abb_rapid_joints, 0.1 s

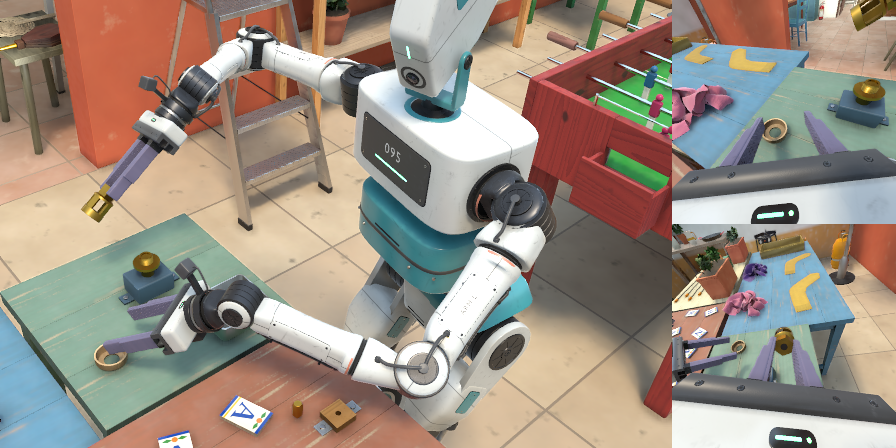R joints 81 74 -71 120 -119 53 -120, 580 -288 194, 80 20 -57, 3 -96 -29, 30. L joints 56 18 -58 82 -127 44 3, 652 -60 61, 56 -64 -52, -75 -66 1, 75. Torso joints 297. Base. Camera 888 910 1051, -45 -65 -61, -85 53 6
T_ROB_R: MoveAbsJ [80.6,74.3,-71.3,119.7,-119.4,53.3,-120.1], vmax, fine, tool0;
T_ROB_R: g_MoveTo 29.8;
T_ROB_L: MoveAbsJ [55.8,18.2,-57.5,81.8,-127.5,43.7,2.6], vmax, fine, tool0;
T_ROB_L: g_MoveTo 75.0;
Set_torso [296.9];
Set_base [0.0,0.0,0.0];

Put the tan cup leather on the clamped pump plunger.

T_ROB_R: MoveAbsJ [80.5,74.5,-71.2,119.9,-119.5,53.1,-120.1], vmax, fine, tool0;
T_ROB_R: g_MoveTo 0.0;
T_ROB_L: MoveAbsJ [56.5,15.2,-57.2,75.1,-129.1,40.7,2.2], vmax, fine, tool0;
Set_base [-0.1,0.0,0.0];
